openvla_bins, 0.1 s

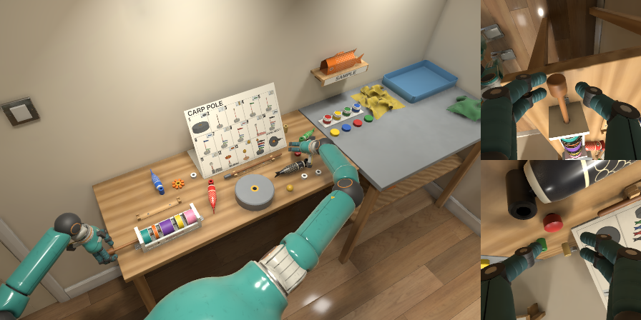R 260 -54 1545, -25 -2 97, -97 -7 -25, 50, tips 0 -34 145, 12 33 147, -12 33 147. L -449 312 1220, 23 52 82, -28 -77 57, 37, tips 0 28 146, 12 -26 147, -12 -27 147. Base. Camera 1151, 0 -68 -73

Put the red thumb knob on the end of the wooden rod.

128 128 128 128 128 128 101 128 128 128 128 128 128 128 128 128 125 129 127 127 134 129 77 128 128 128 128 128 128 128 128 128 128 128 128
